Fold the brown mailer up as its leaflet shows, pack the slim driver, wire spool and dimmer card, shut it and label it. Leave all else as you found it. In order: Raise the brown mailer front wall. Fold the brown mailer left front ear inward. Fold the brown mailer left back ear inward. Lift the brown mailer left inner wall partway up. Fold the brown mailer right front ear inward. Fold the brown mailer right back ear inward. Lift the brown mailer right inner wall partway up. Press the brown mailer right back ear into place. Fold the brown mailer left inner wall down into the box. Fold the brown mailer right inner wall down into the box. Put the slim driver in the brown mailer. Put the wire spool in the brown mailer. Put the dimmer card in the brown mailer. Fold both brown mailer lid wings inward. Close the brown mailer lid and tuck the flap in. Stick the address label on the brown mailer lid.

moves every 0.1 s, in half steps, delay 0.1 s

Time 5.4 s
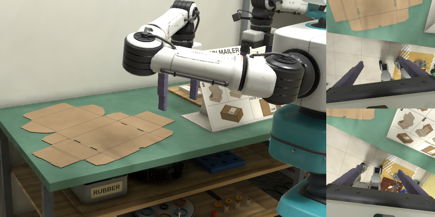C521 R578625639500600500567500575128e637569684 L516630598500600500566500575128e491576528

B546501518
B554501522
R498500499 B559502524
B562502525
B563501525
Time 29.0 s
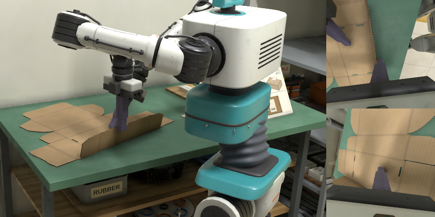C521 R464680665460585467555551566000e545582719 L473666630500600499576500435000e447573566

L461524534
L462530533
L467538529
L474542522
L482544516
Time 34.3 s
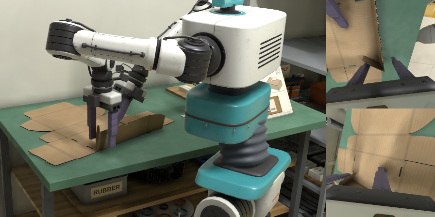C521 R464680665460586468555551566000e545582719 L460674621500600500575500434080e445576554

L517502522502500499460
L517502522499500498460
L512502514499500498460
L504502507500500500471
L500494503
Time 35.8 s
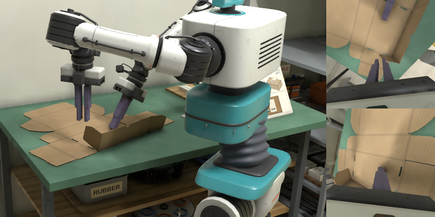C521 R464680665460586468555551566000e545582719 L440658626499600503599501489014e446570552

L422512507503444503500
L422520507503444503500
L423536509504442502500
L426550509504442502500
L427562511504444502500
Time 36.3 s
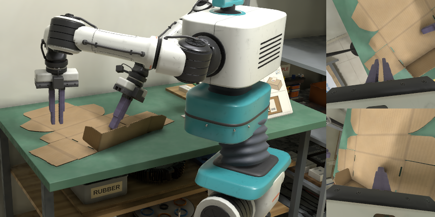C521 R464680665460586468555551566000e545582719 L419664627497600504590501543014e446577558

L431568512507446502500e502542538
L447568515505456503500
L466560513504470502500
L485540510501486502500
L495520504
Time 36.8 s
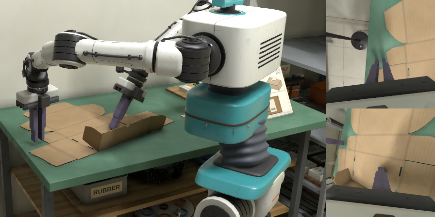C521 R464680665460586468555551566000e545582719 L405681630494600506566499575014e447588567

L500508503
hold
hold
L501506504502502499486
L504504510
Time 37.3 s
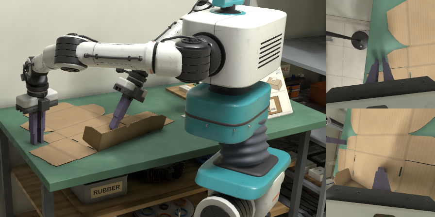C521 R464680665460586468555551566000e545582719 L405681631493600506566500575014e447588567

L506504513
L507504515
L510504515
L512504514
L512504514
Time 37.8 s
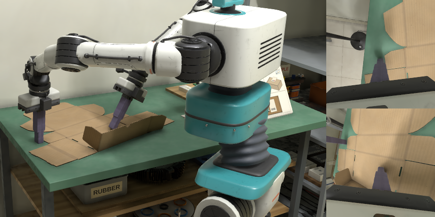C521 R464680665460586468555551566000e545582719 L407681633493600507566499575000e447588569

L512504514
L509504511
L508504509
L508502509
L509500511
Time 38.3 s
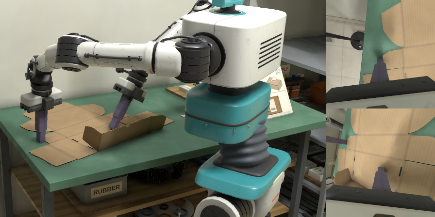C521 R464680665460586468555551566000e545582719 L408681634493600506566500575000e447588569

L509498511
L509496511
L509492511
L511486512
L512482514
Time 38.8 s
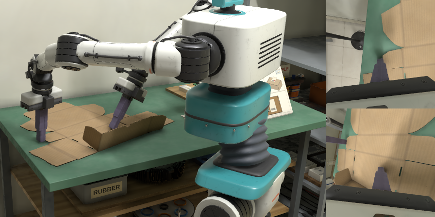C521 R464680665460586468556551566000e545581719 L408680634492600506566501575000e447587569

L513480515
L514478517
L517478520
Re495510497 L521478524e502482509
L525480529
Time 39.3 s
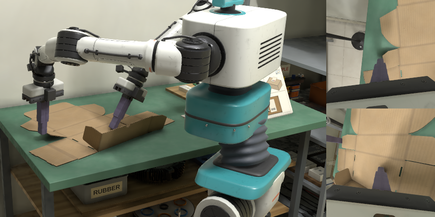C521 R464680665460586468556550566000e545582719 L409673636492600506566501575000e447583569

L530482532
L533486535
L536494538
L540502542
L532502536
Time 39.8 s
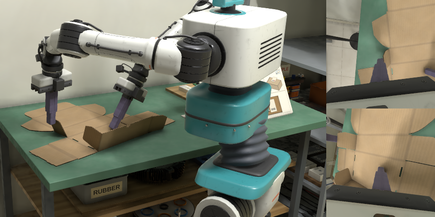C521 R464680665460586468556551566000e545582719 L417668644493600506566500575000e449580574

L529500533
L529510533500500500500
L527518534e512506532
L526526533e513508531
L522532528
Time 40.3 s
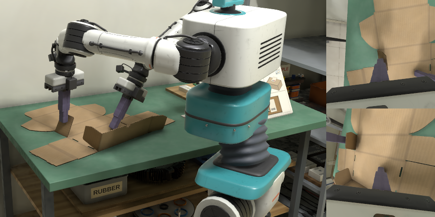C521 R464680665460586468556551566000e545582719 L425671653493600506566500575000e452581581

L518536521
L513536515
L506530510
L500514503
L489466488
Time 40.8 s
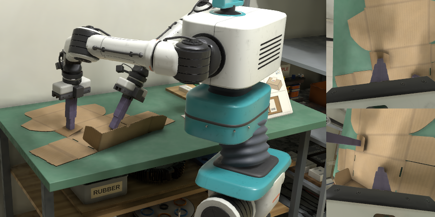C521 R464680665460586468556551566000e545582719 L428678657493600506566500575000e453586585

L479422470499500498500
L478406453496500495500e483440453
L482416436493500492500e485442447
L481458411493500492500
L479504388495500494500
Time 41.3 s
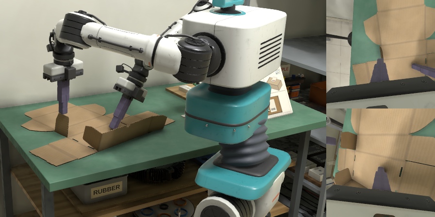C521 R464680665460586467555551566000e545582719 L423659642497600503566500575000e448573570

L476528381496500495500
L475536386496500495500e488506413
L476542399496500495500e494512426
L474546406e496518435
L474552412e500518439
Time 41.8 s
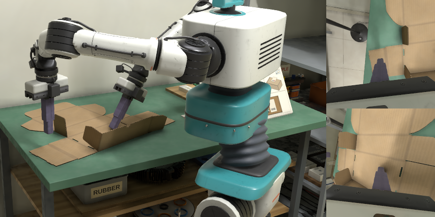C521 R464680665460586468556551566000e545582719 L417668612500600501566500575000e445576546

L474554419e502520448
L482554439
L488552462
L494536484
L497520497
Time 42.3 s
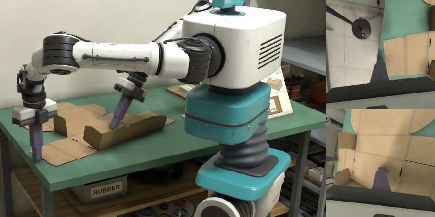C521 R464680665460586468556551566000e545582719 L413681597500600501566499575000e446581538

L498508501
hold
hold
L502504509
L506504516500502500500
L510504521
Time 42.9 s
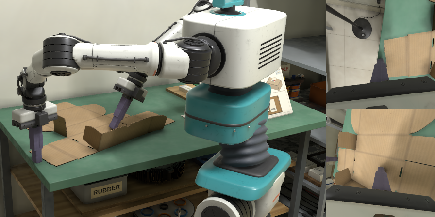C521 R464680665460586468555551566000e545582719 L414682599499600500567500574000e446582539

L510504515
L506504510
hold
L505502509
hold
L505500509
L505496509
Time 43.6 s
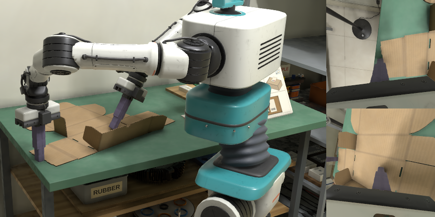C521 R464680665460586468556551566000e545582719 L415682600499600500567501574000e445582540

L505492509
L506488510
L506484510
L508480512
L510474515
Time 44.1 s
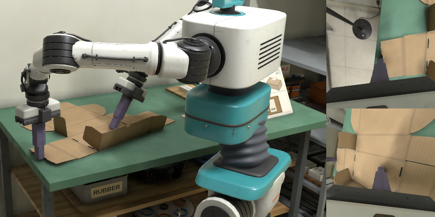C521 R464680665460586468556551566000e545582719 L415679600499600500567501574000e446580539

L512470516e501480502
L514470519
L516472521
L518474524
L520476525
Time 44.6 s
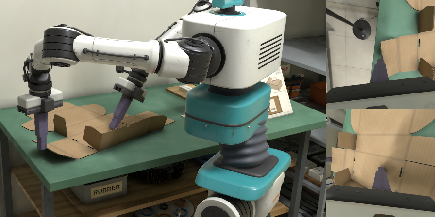C521 R464680665460586468556551566000e545582719 L417671603499600499567501574000e446575539

L516482521
L508494512
L489512491
L472528474
L469544471
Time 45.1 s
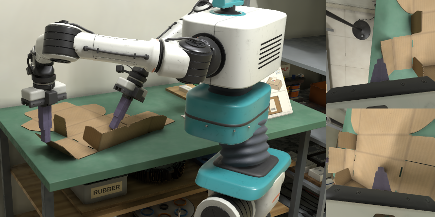C521 R464680665460586468555551566000e545582719 L417669603499600500567501574000e446576538

L477552480
L487550488e498518504
L495542497e498512510
L504526505500500500500
L506512510
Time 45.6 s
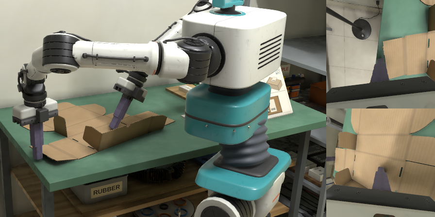C521 R464680665460586468555551566000e545582719 L414681599500600500567500574000e445581539

L506500510
L507492508
L506474510
L511458512
L513450515
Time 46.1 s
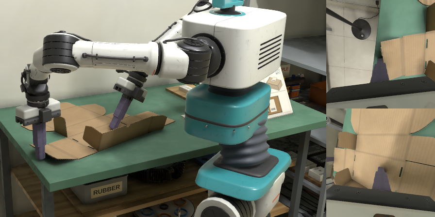C521 R464680665460586468556551566000e545582719 L416678601500600500567500574000e446579539

L514450517
L517450520
L518450524e502470509
L522452528
L528452532
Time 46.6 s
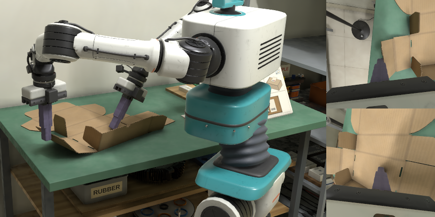C521 R464680665460586468556551566000e545582719 L420663606500600500567500574000e446572540

L530454535
L534456539
L541460547
L544466554e504476539
L550476557e505478546
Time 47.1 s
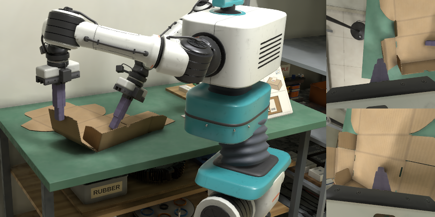C521 R464680665460586468556551566000e545582719 L431651617500600500567500574000e447565547

L550484557e505484549
L550494557e505490549
L546496553502502499500
L527470535502516499500
L509444513499528498500
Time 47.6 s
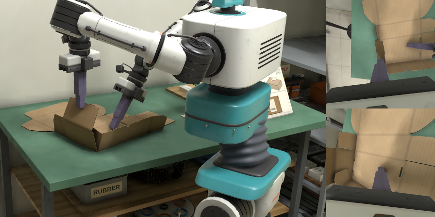C521 R464680665460586468555551566000e545582719 L444647632500600500569500573000e449562559

L500456503500520500500
hold
hold
L498502501
hold
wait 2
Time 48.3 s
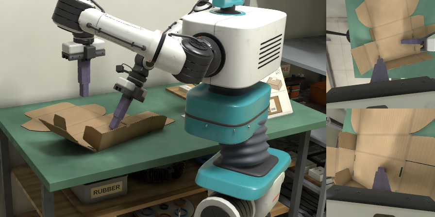C521 R464680665460586468555551566000e545582719 L445639633500600501577500564000e449560559

L497502503
hold
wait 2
R506506500 L501504504502508499540
R507492502503498497500 L504508507503518497540
R508466506505496496500e507470502 L509510511505526496540
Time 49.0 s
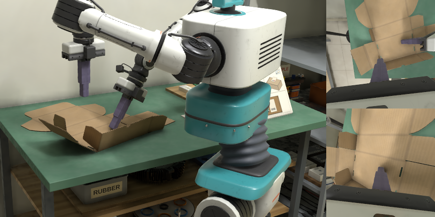C521 R465680665461586468556550566000e546581720 L445640634500600501579499561000e449561559

R511440512507494496500e514456504 L516512512506534498540
R527442516516478494500e517458504 L522516516509542498540
R547456515523460490500e514464501 L523518520509550498528e495514504
R554462517526452488500e510464499 L524520522509554495500e497518508
R555462518528448486500e506462495 L524522522510554496500e495522507
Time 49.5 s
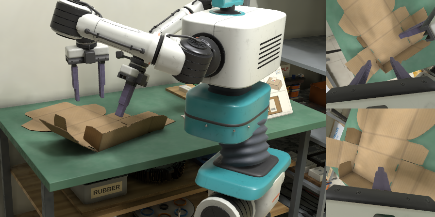C521 R472667669472592474542537583000e550570720 L450644638505600507596494526070e448565560

R557464520528448486500e503462492 L521528518511554498500e493528501
R555464518528450486500 L519536513514554498500e492534497
R557468511526448488500 L514546509516552500500e491540489
R559474501523446490500 L509554508516552500500e492542488
R565482486518444493500 L508558506518552500500e493544482
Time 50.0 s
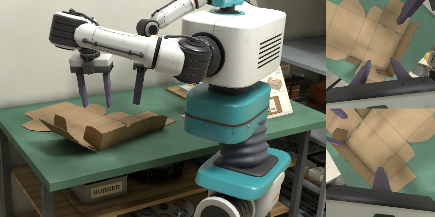C521 R488657673492599490498510599000e551560718 L455654642512598514596492474070e446575558

R567492473512444495500 L508560503518550500500
R566498463509444498500 L511564504517548501500
R570500458507442496500 L508570503514544501500
R570500458507442496500 L504572502510528499500
R565508459505446496500e491492489 L501566502506510500500
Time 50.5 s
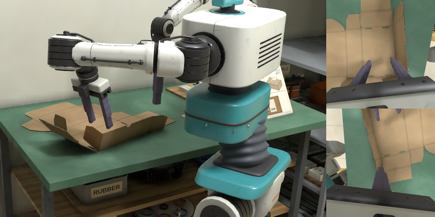C521 R507655664498600498447501585000e552557718 L457672643521595522575499434070e445589556

R549534468503460497500 L500548500e501518504
R532562482502474499500 L500528500
R518578493 L498518501
R507578496 L500520500
R502548499500500500500
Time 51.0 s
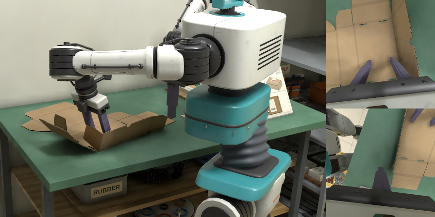C521 R517669658500600500426500567000e545565716 L457680643521595523574500433069e445592557

R498516501 L500520500
Re496494495
hold
hold
hold
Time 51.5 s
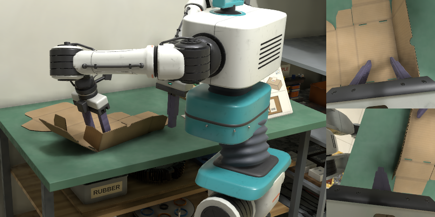C521 R517673658499600500426499567000e544565715 L457680643521595523574500433069e445591557

hold
R497500503
hold
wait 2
R497502503499500498540
R497502503499500498540
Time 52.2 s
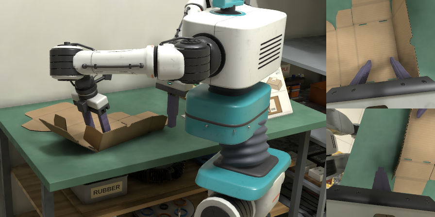C521 R517673658500600500426500567000e544565716 L457680643521595523574500433069e445591557

R498500501500500500540
R498500501500500500540
R498500501500500500540
R498502501500500500540
R498502501500500500536
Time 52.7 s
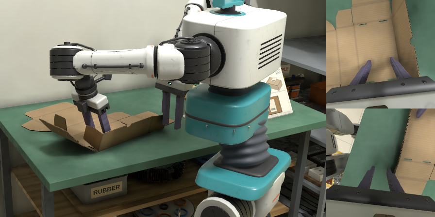C521 R517673658499600500426500567064e544565716 L457680643521595523574500433069e445591557

hold
hold
hold
R483502514
R456504538500500497500
R433506542
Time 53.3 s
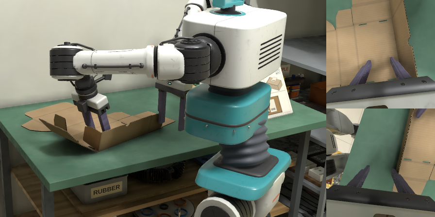C521 R514673660499600500426500567080e545565716 L457680643521595523574500433069e445591557

R421508521
R418506492
R425502462e440510459
R446500457e449502460
R473502475
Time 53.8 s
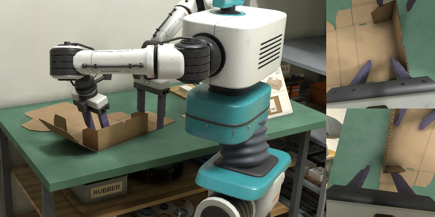C521 R495674659501600500426501567080e534568709 L457680643521595523574500433069e445591557

R493502495
hold
hold
hold
hold
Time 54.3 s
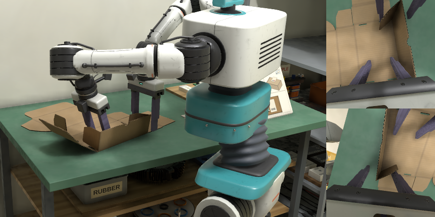C521 R493674658500600500426500567080e533568708 L457680643521595523574500433069e445591557

hold
R500504500
hold
hold
R498502501
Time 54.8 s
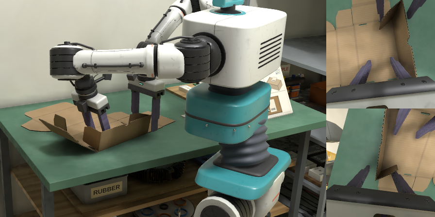C521 R493674658500600500426500567080e533568708 L457680643521595523574500433069e445591557

R497502500499500498460
R486502491499500498460
R479502482500500500460
R479500482
R487500488500500500460
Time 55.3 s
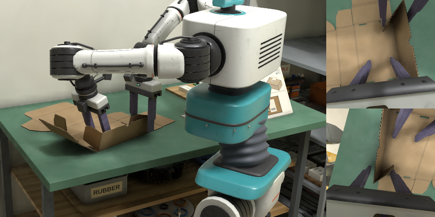C521 R490674655501600500426500567048e530569706 L457680643521595523574500433069e445591557

R493502495498500501467
R494494500
R497458503
R497420505500502500500e522450504
R496416522500516500500
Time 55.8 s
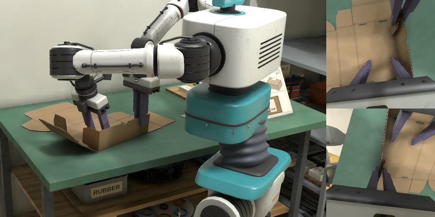C521 R489665654500600500426500568015e532564706 L457680644521595523574500433069e445591557

R491434542500532500500
R490468562500544500500
R488498574500554500500
R486510578500558503500
R486510578500558503500e528500520
